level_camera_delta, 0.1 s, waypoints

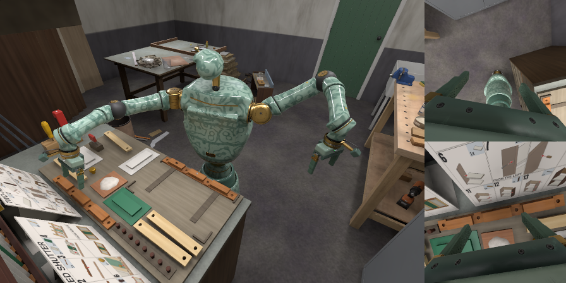R -581 681 613, -15 96 -22, -82 0 57, 110. L 465 609 636, 0 100 0, -91 0 -42, 110. Base. Camera 827, 1 61 80, 100 -1 0

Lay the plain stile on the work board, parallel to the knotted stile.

R500500500500500500500 L500500500500500500500 B500500500
